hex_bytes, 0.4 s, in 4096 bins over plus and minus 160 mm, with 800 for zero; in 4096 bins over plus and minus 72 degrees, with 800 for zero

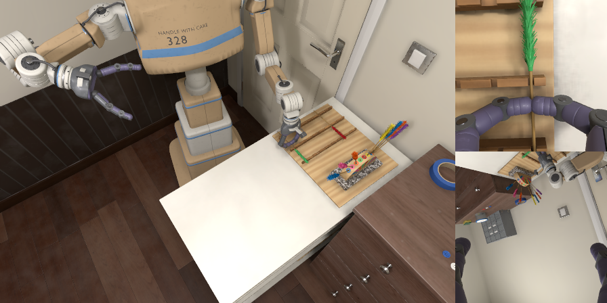R -286 572 575, 93 37 3, 10 -33 94, 126, tips 0 -74 146, 0 74 147. L 226 1044 701, 10 98 -15, -84 0 -55, 0, tips 0 7 129, 0 -6 129. Base. Camera 1062, -3 84 54, 100 4 0

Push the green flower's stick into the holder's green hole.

80080080080080080000080080080080080080080F7F57B7800800800FFF80082680D8007C081F800800800
